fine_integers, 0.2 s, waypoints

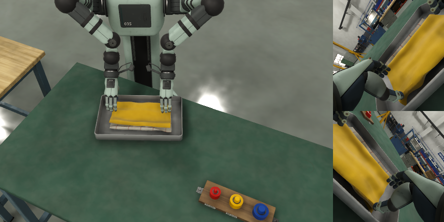R 501 -79 46, 10 0 -99, 99 -4 10, 61, tips 13 2 105, 18 76 105, 3 76 105, -11 75 102. L 510 132 46, 10 0 -100, -99 4 -10, 60, tips 13 -3 105, 18 -76 106, 3 -75 106, -11 -75 102. Base. Camera 1463 134 1159, -64 1 -77, 1 100 0
50087,-7898,4620,22063,21266,1116,6075,1286,231,10460,1769,7574,10492,310,7560,10517,-1060,7540,10212,50963,13228,4637,-21232,22140,-1050,6045,1272,-262,10452,1790,-7647,10566,304,-7488,10572,-1054,-7523,10209,0,0,0

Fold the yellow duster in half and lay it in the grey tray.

50102,-8063,6886,22059,21268,1113,6029,1296,246,10464,1761,7588,10499,319,7599,10519,-1059,7622,10194,50946,13320,6860,-21228,22145,-1052,6011,1274,-274,10457,1782,-7538,10557,300,-7544,10574,-1051,-7600,10192,-8,-5,2
